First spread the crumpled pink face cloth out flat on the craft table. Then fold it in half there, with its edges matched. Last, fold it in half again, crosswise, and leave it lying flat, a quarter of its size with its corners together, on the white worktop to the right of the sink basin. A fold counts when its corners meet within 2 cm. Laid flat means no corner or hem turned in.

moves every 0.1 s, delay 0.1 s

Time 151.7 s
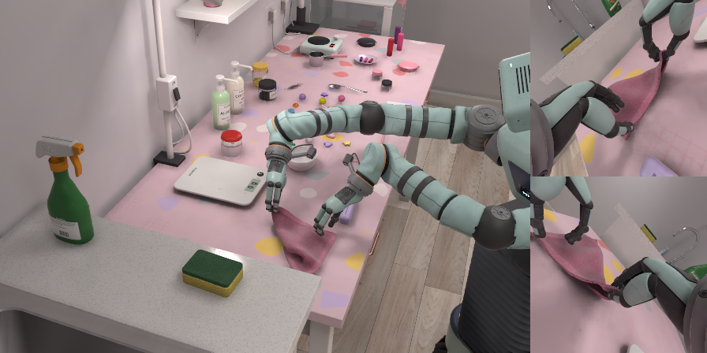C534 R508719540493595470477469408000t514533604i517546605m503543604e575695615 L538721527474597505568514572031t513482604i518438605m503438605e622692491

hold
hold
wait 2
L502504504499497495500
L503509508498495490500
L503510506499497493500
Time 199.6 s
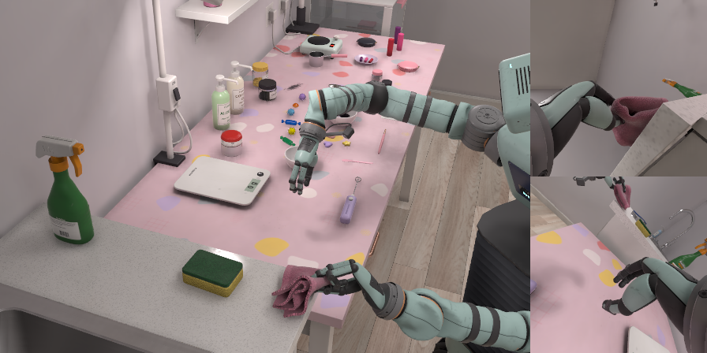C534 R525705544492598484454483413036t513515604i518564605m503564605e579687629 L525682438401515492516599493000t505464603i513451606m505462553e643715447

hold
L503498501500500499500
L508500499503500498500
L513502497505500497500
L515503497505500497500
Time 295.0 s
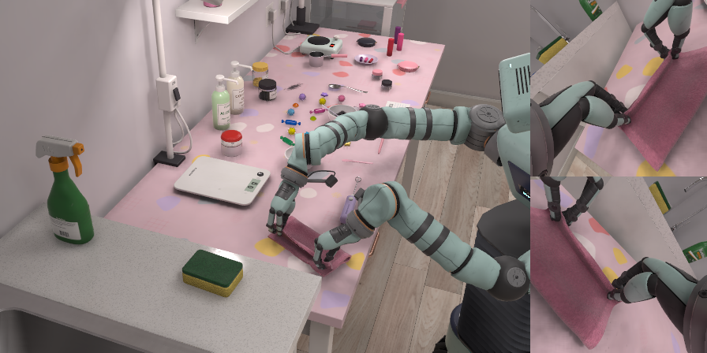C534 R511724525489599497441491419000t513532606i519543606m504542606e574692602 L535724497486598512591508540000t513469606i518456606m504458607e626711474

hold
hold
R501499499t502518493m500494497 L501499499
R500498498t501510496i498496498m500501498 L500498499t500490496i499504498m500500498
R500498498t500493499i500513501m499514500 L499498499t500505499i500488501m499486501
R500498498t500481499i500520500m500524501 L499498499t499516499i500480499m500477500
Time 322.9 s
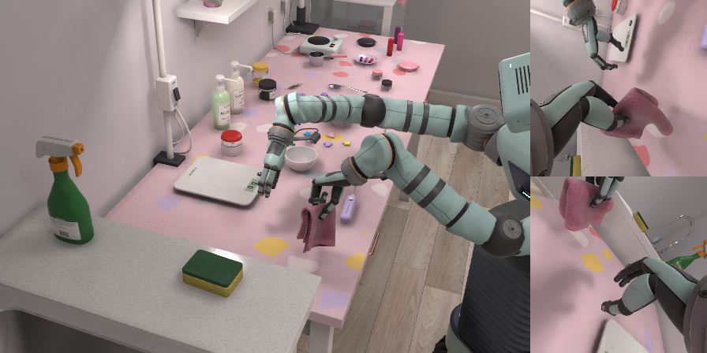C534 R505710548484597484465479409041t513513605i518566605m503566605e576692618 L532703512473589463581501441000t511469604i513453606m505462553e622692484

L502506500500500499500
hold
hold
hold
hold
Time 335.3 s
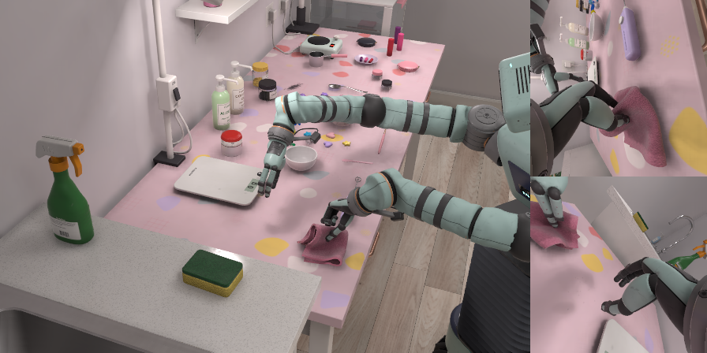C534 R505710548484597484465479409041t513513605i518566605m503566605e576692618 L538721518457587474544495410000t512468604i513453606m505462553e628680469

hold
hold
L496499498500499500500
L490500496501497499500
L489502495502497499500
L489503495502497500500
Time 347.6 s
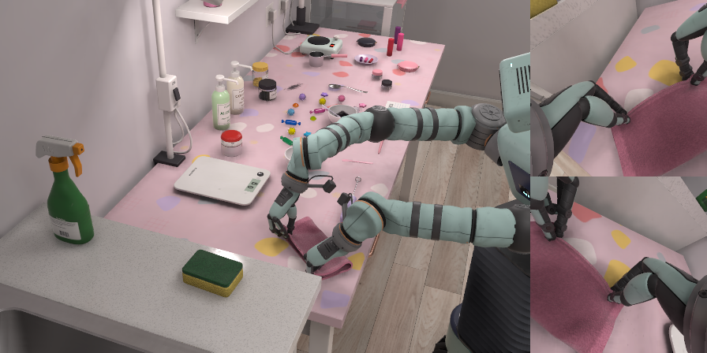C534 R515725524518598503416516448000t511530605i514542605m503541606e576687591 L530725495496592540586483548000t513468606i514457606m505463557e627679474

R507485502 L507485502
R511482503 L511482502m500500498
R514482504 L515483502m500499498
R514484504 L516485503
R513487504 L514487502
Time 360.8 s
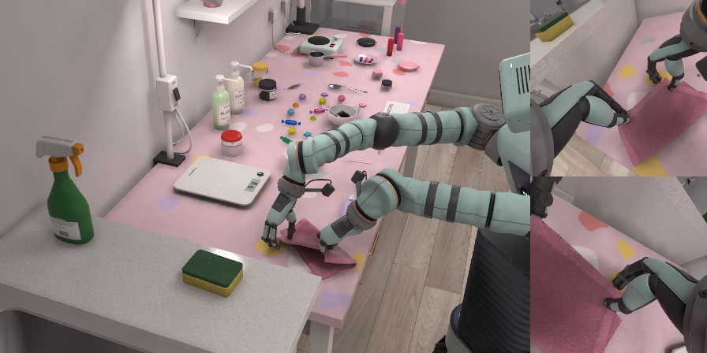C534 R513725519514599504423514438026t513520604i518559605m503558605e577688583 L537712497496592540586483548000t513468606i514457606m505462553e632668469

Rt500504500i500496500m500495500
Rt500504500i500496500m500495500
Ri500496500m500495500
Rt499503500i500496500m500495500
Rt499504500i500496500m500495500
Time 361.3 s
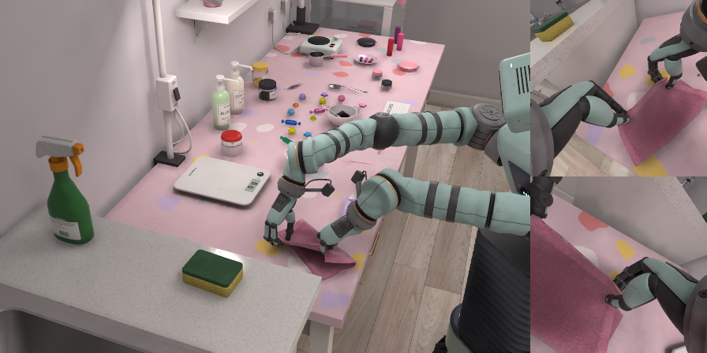C534 R513725519514599504423514438013t513526604i518552605m503550605e577688583 L537712497496592540586483548000t513468606i514457606m505462553e632668469

Rt500504500i500496500m500495500
Rt500504500i500495500m500495500
Rt500505500i500495500m500495500
Rt500505500i500495500m500495500
Rt500505500i500495500m500495500
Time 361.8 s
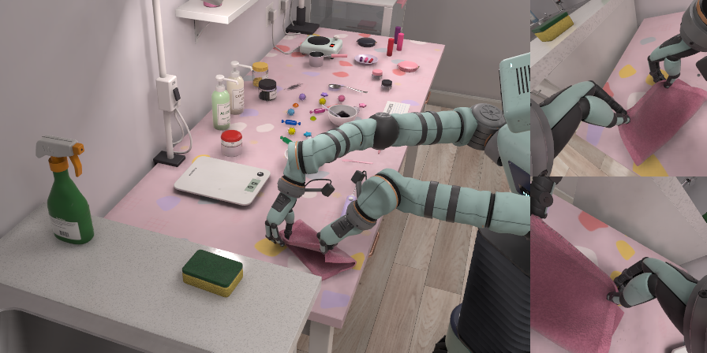C534 R513725519514599504423514438001t513531605i518545606m503543606e577688583 L537712497496592540586483548000t513468606i514457606m505462553e632668469

Rt500506499i500494499m500495499
Rt500508499i500493498
Rt500507498i499496498
Rt501513496i498492497m501494497
Rt502518493i498489495m501492496
Rt502519493i499488495
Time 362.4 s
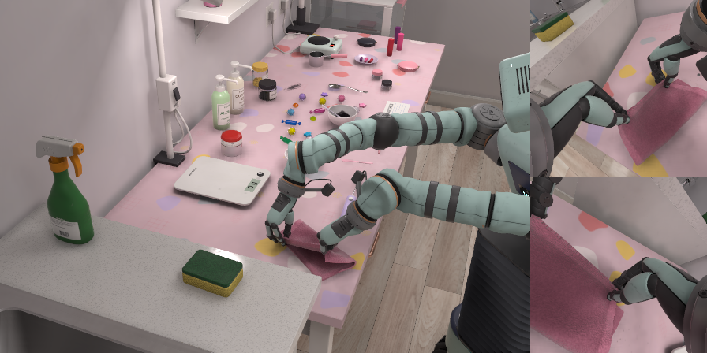C534 R513725518514599504423514438000t512532605i518543606m503541606e577688583 L537712497496592540586483548000t513468606i514457606m505462553e632668469

R504498502
hold
R504498502
R505498502
R505498503
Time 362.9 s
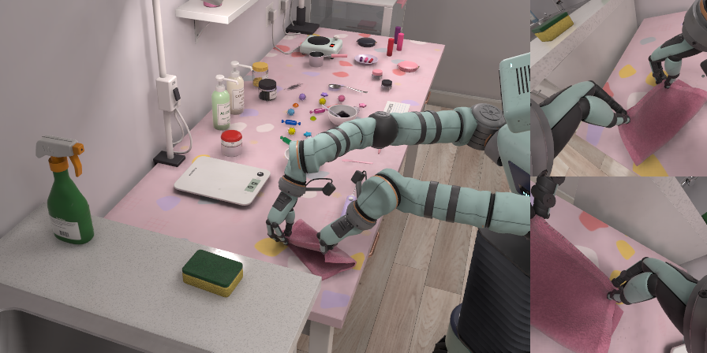C534 R514725519514599504423514438000t513532605i521541605m503541606e577687584 L537712497496592540586483548000t513468606i514457606m505462553e632668469

R505498503
R505498503
hold
R504498502
R504498502
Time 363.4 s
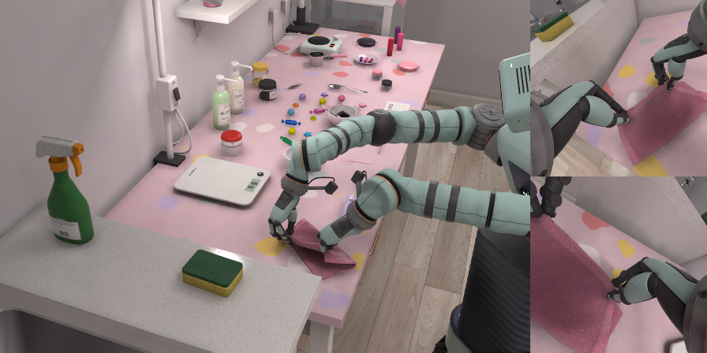C534 R515725520514599504423514438000t513532605i521541605m503541606e576687588 L537712497496592540586483548000t513468606i514457606m505462553e632668469

R503498502
hold
hold
R504491502500501500500
R506482504500502500500 L503498500
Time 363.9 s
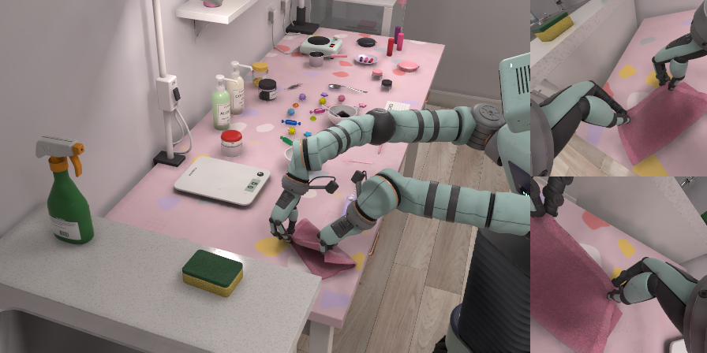C534 R516724521514599504422514438000t513532605i521541605m503540606e576687589 L537712497496592540586483548000t513468606i514457606m505462553e632668469

R507479506500503500500 L504497501
R508479507500504500500
R510482509500505500500 L503497500
R512485511500506500500e500491513 L504498500
R513486511500506500500e500490513 L505498501
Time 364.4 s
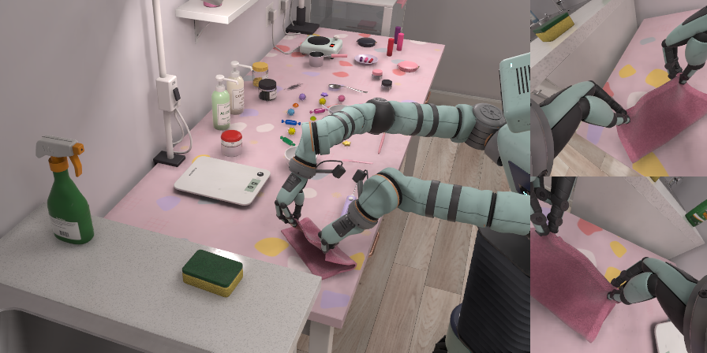C534 R519715524514599503418514445000t513532605i521541605m503540606e576683594 L537712497496592540586483548000t513468606i514457606m505462553e632668469

R511488510500506500500
R503497505 L499503499
R496506500500501500500 L495507497
R493513498 L494513496
R493515497 L494514496
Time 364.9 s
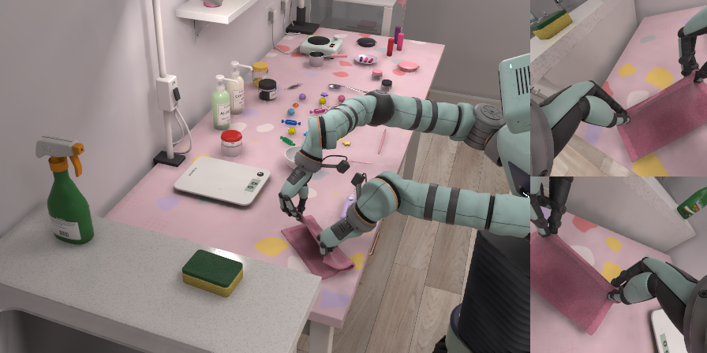C534 R520715527514599502414513451000t513532605i521541605m503540606e576681599 L536715496496592540586483548000t513468606i514457606m505462553e631671469

R495513498 L496512497
R498510500 L499511498
R501505500 L501505499
hold
hold
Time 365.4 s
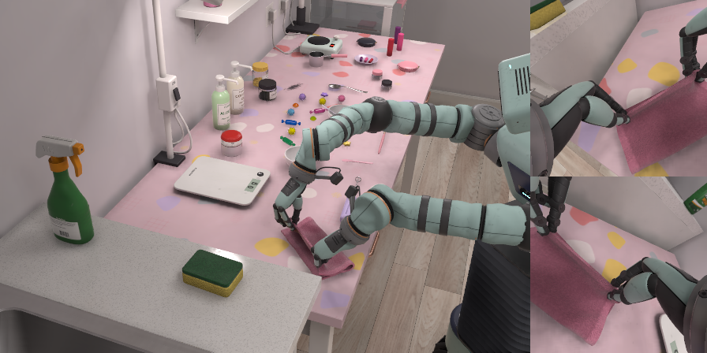C534 R518720526514599502414513450000t513532605i521541605m503540606e575684598 L534720495496592540586483548000t513468606i514457606m505462553e629674470

R502502500 L501502500
R502506501 L500506499
R501507501 L499507499
R502504501 L500505500
R502501501
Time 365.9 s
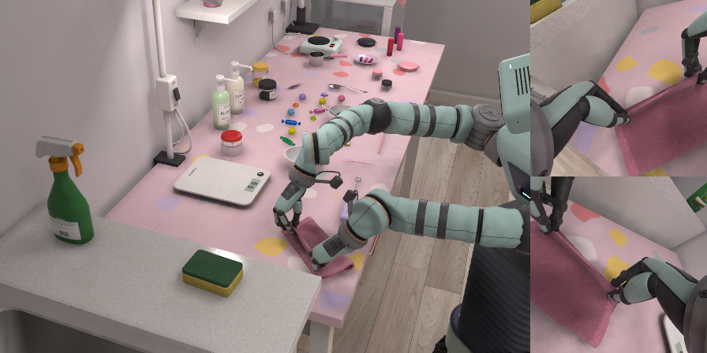C534 R518724527514599502414513450000t513532605i521541605m503540606e575685598 L533723495496592540586483548000t513468606i514457606m505462553e629676470

L502499500
hold
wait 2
R502498500
R501498500t501515494i496493497m501495497 Lt501485494i502513494
R500498499t500503498i497502500m501507499 L500498499t501497498i501500499m500501504
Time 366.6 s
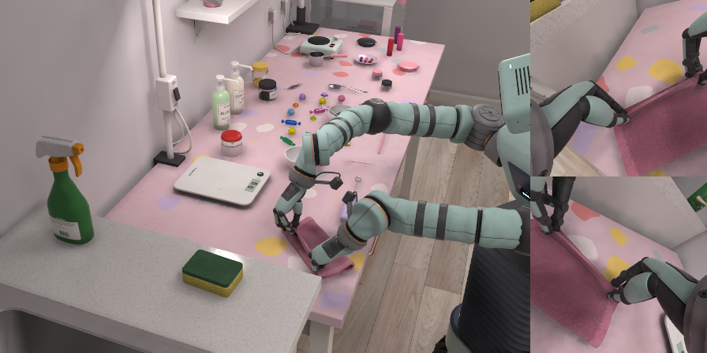C534 R518724527514599502414513450000t513532605i521541605m503540606e575685598 L533724495496592540586483548000t513468605i514456606m505462553e629676470

R499499498t500488499i497517501m500516500 L499499498t500512499i499484501m500500506
R498499498t500482499i500519500m501524501 L499499498t500517499i499481500m500501508
R498498499t501482500i499517500m501517500 L499498498t500517499i499482499
R499498499t500491500i499510499 L499498499t500509500i499492499
R499498499m500502499 L499498500
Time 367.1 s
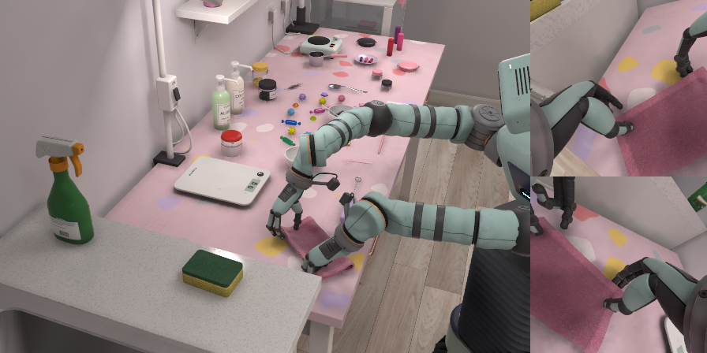C534 R516724526514599502414513450035t513515604i518562606m504564606e575686596 L531724494496592540586483548022t513485604i513436605m505464562e627678472

R498498499 L499499499
R498498498 L500499498
R499499498 L500499498
R500498499 L500499499
hold
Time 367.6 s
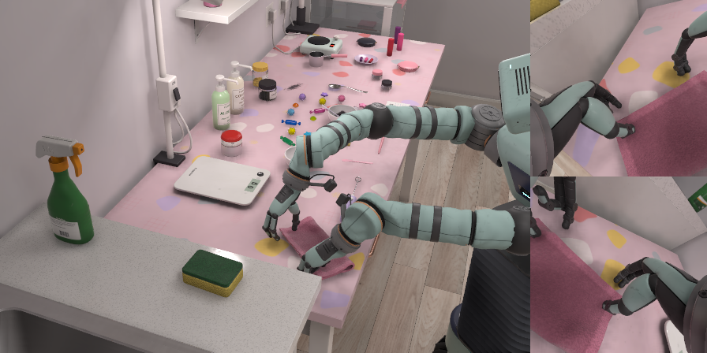C534 R514724525514599502414513450037t512515604i518564605m503564605e575686593 L529724493496592540586483548023t513485605i512436605m505464562e626680475

hold
hold
R502486501 L503485501499502501500t500505500i500495500
R501475504500498501500 L503475502497505501500t500510500i500489500
R500478508499494503500 L504479505493511502500t500515500i500485500
R499487512498491504500 L504488508490518503500t500513500i500487500
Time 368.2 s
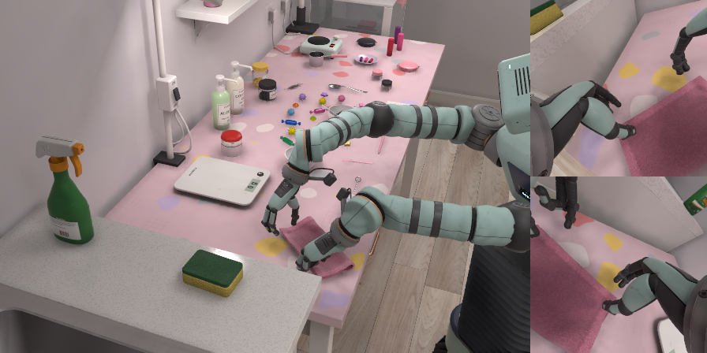C534 R514719525514599502415513449037t512515604i518564605m503564605e576684593 L529719493497592538588484545030t513490605i512431605m505464562e626678476

R497492514498490504500 L503494509489520503500
R497493514498490505500 L503495509488520503500
R498492513498490505500 L504493509488521503500e498501513
R499491514498490504500 L505493510489521503500
R499491514498490504500 L505493509488521504500
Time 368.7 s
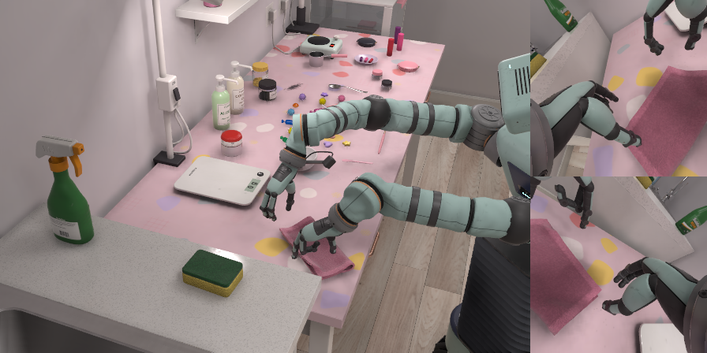C534 R511714532505600500425504434037t512515604i518564605m503564605e575684602 L529715498502598517599496511049t513503605i512418605m505464562e625677480

R498493513498489505500 L505495509488521504500
R497494512498490505500 L504495509489520504500
R497494512498491504500 L504496509489520505500
R498495511498490504500 L504498510489520507500
R499496510497491504500 L504500510490520508500
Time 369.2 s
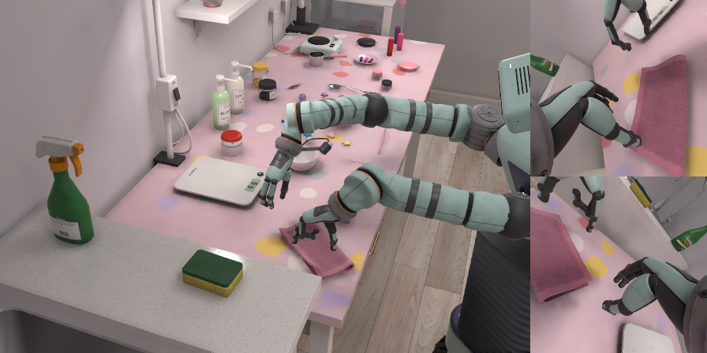C534 R509711540497600496439495421037t512515604i518564605m503564605e575686610 L530713502497600494596501471049t513503605i512418605m505464562e625677481

R498497510497491504500 L504500509490520508500
R498498510498491504500 L503500509490520508500
R498498510498491504500 L503500509491520508500
R498497510497491504500 L503500509491520508500e499506498
R499497509497492503500 L503500509491519508500
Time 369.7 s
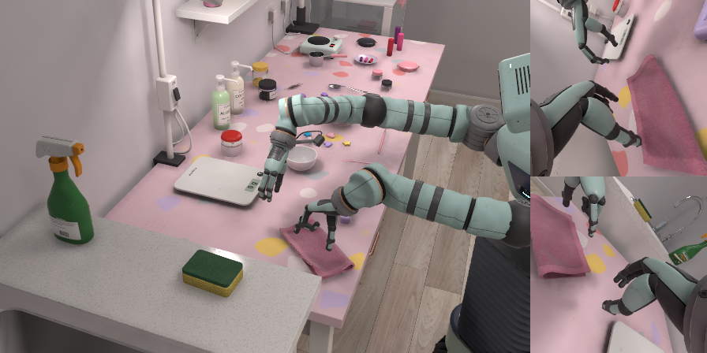C534 R507710545490599490455487411037t512515604i518564605m503564605e575689615 L529714507476595480577505436049t513503605i512418605m505464562e626678476

R499497508498493503500 L503500508491517507500
R499498507498493503500 L503501506493515506500
R499498506498494503500 L503500505494513505500
R500498505499496502500 L503499504495510504500
R501497504499497501500 L503499504496508503500
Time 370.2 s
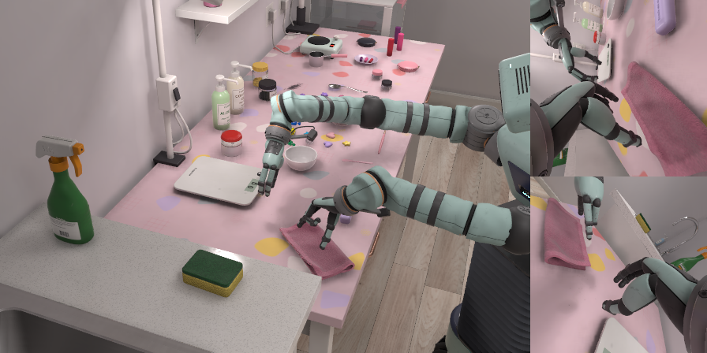C534 R505710550486598483470480407037t512515604i518564605m503564605e576692617 L529715512457587476551501414049t513503605i512418605m505464562e626681474

R501498502499498501500 L503499502498505502500
hold
L502498499
hold
hold
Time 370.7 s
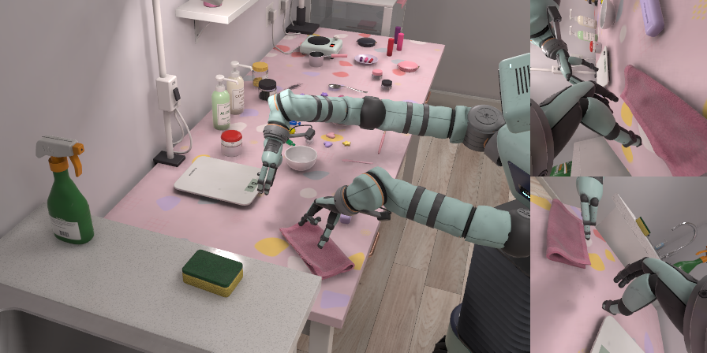C534 R504710551485597482473478406037t512515604i518564605m503564605e575692617 L529715513453585476545500411049t513503605i512418605m505464562e626681474

hold
hold
R503497499
hold
R502498500
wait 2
L505507501501501498500
L507515501502501496500
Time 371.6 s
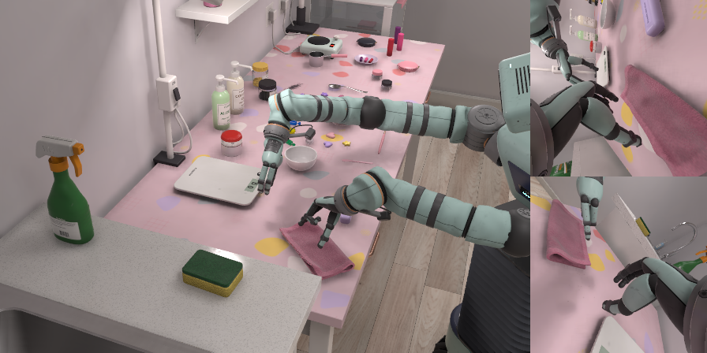C534 R504710551485597482472478406037t512515604i518564605m503564605e576692617 L529715513454585476545500411049t513503605i512418605m505464562e626682474

L506516501502501496500
L505513501501501497500
L504510500
L503507500501500500500
L503503500
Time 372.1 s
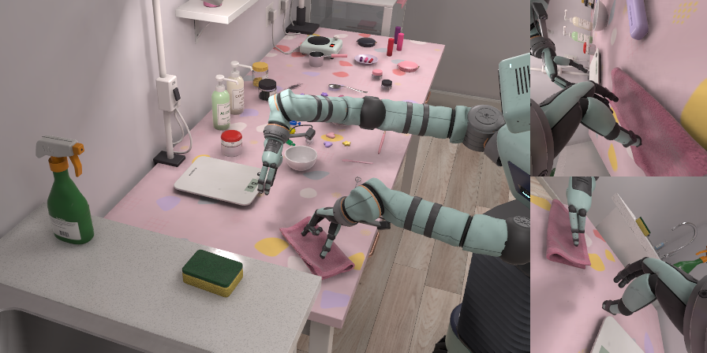C534 R504710551485597482472479406037t512515604i518564605m503564605e576692617 L531723513458588479544499410049t513503605i512418605m505464562e626686473

hold
hold
hold
L502501499
R502498499 L502504499
L502504500
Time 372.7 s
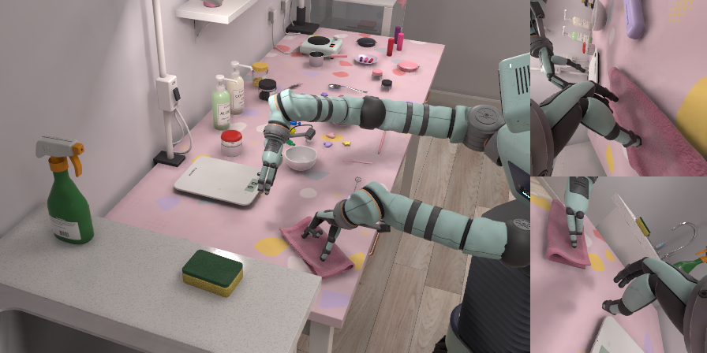C534 R504710551485597482472478406037t512515604i518564605m503564605e576692617 L531725513458588479544500410049t512503605i512418605m505464562e626687473

L502503500i501501500
hold
L502502499t502500500
hold
Lt503500500
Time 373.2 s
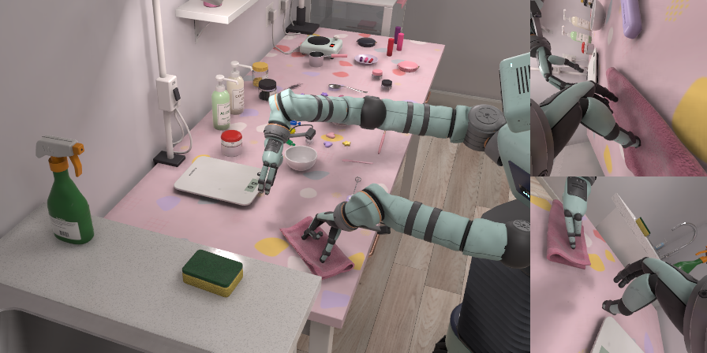C534 R505710550485597482472478406037t512515604i518564605m503564605e575692616 L531726513458588479544500410050t511503604i512418605m505464562e626687472

Lt503498500i502504500
Lt502495500i501506500
Li501507500
Lt502494501i501508501
Lt502493501i501509501
hold
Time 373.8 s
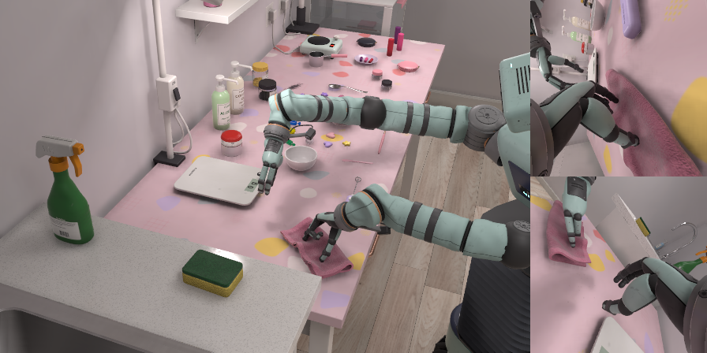C534 R505710550485597482472478406037t512515604i518564605m503564605e575692616 L531726513458588479544500410044t510500604i511423605m505464562e626687472

hold
Lt503496500i501506500
hold
Li502506500
Lt503496500i502506500
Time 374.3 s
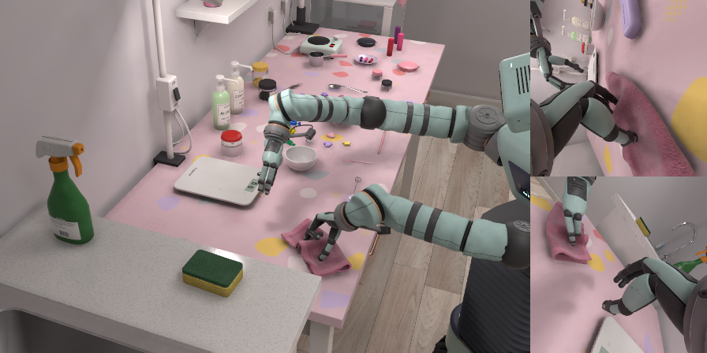C534 R505710550485597482472478406037t512515604i518564605m503564605e575692616 L531726513458588480544500410038t510497604i511429605m505464562e626687472

Li501506500
Lt503495500
Lt503495501i501506501
Lt502495501
Lt502495500
Li501506500
Lt502496500i501506500
